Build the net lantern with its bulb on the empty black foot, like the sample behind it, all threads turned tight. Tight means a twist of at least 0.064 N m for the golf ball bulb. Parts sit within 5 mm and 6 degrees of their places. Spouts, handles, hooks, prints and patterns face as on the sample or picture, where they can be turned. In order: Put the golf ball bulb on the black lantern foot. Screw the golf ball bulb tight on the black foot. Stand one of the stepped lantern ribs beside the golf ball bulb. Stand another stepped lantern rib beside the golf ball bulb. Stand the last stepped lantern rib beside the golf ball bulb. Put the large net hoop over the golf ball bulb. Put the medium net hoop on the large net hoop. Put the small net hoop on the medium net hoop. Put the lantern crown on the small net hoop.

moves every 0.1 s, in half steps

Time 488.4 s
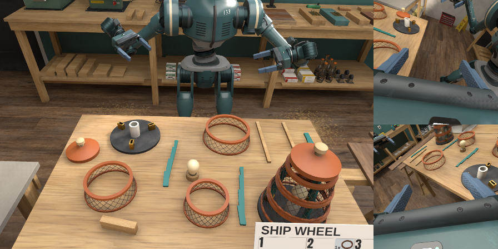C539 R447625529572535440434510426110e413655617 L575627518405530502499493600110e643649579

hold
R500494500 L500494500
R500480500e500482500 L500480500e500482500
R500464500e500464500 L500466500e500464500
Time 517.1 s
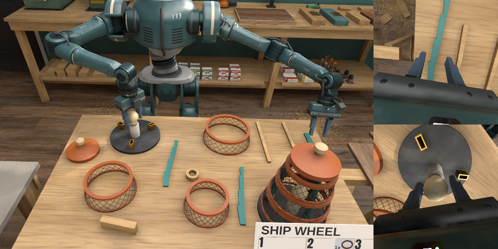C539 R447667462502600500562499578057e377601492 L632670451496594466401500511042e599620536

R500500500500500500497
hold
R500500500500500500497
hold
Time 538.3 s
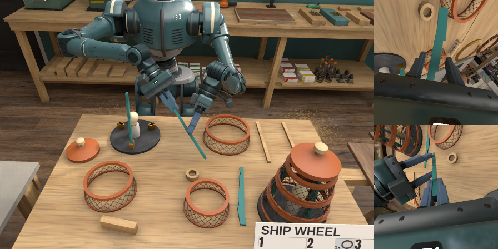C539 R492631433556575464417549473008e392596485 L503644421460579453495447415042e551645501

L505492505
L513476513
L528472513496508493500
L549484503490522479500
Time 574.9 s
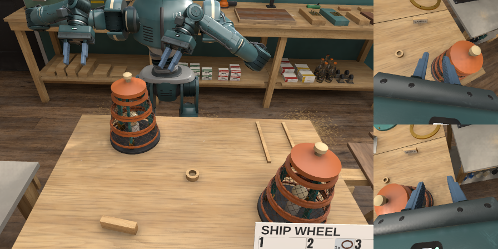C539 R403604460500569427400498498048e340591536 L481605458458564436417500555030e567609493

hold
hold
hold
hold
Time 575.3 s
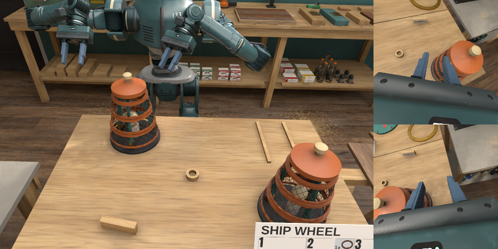C539 R401603459498567426400498501048e340592537 L481605458458565436417500555030e567609493

hold
hold
hold
hold
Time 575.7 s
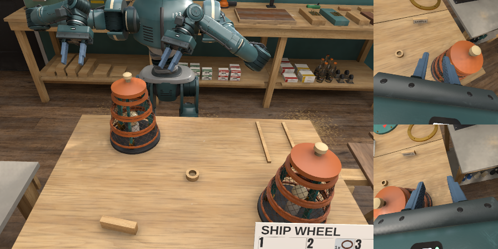C539 R401603459498567426400498501048e340592536 L481605458458564436417500555030e567609493

hold
hold
hold
hold
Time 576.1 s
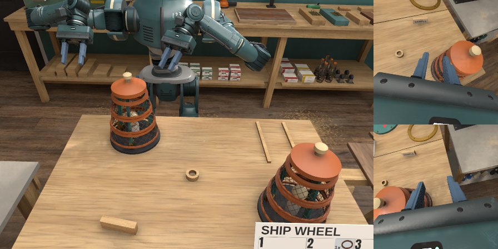C539 R401603459498567426400498501048e340592536 L481605458458564436417500555030e567609493

done
